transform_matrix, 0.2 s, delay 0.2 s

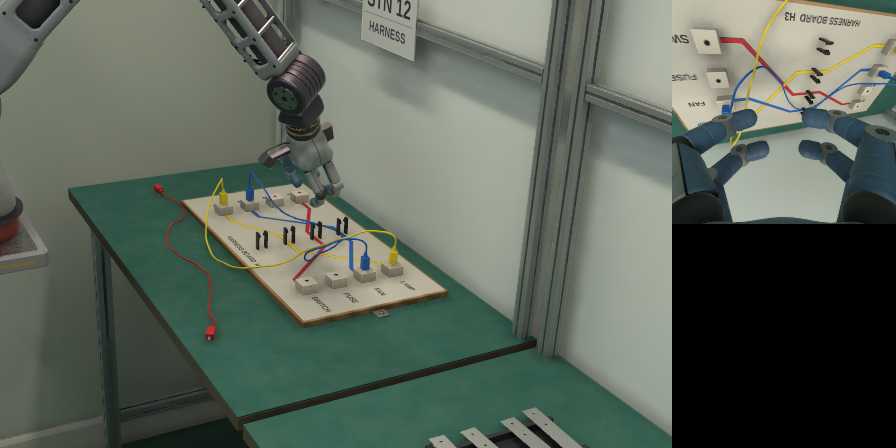R 838 -101 173, 32 31 -90, -11 95 29, 42, tips 18 -33 133, 18 25 131, -18 23 130, -18 -24 131. Base. Camera 54 -1577 817, 45 80 -39, 88 -48 4
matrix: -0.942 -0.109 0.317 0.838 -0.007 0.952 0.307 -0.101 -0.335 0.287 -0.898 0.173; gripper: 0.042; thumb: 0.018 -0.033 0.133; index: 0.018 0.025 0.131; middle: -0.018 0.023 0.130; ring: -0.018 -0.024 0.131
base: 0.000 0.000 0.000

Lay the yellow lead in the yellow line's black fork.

matrix: -0.923 0.198 0.331 0.801 0.285 0.928 0.241 -0.064 -0.259 0.316 -0.913 0.162; gripper: 0.024; thumb: 0.018 -0.022 0.131; index: 0.018 0.018 0.131; middle: -0.018 0.018 0.130; ring: -0.018 -0.017 0.131
